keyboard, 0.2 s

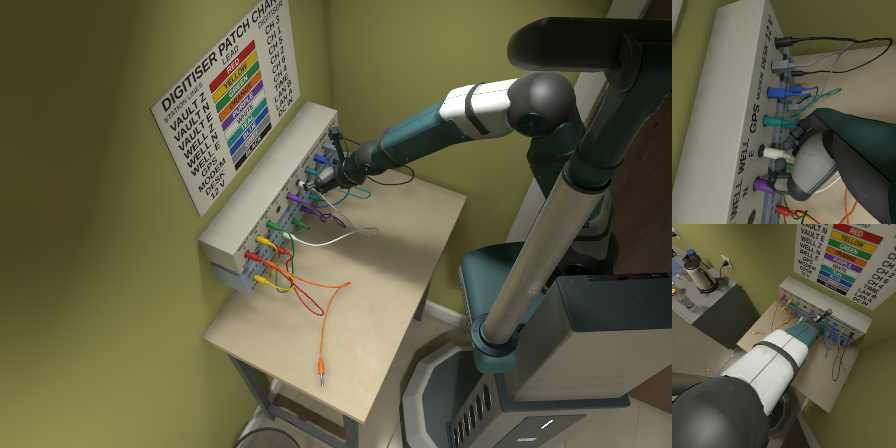R -107 922 744, -89 44 -11, 31 75 58, 8, tips 17 31 106, 18 64 108, 6 44 75. Base. Camera 2004, -3 82 57, 100 4 0

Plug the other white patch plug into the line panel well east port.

> d3 s2 j1
